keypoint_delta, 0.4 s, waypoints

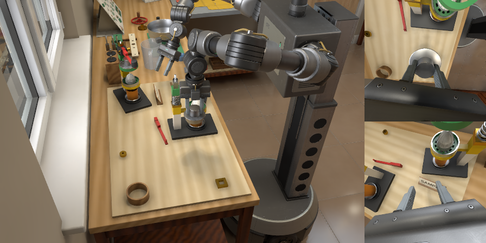R -116 879 1467, -41 82 -40, -70 0 71, 53. L 34 807 1056, 0 100 0, 100 0 5, 41. Base. Camera 1046, -1 63 77, 100 2 0

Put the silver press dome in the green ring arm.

R500500501 L509422623494501494506501505 B500500500
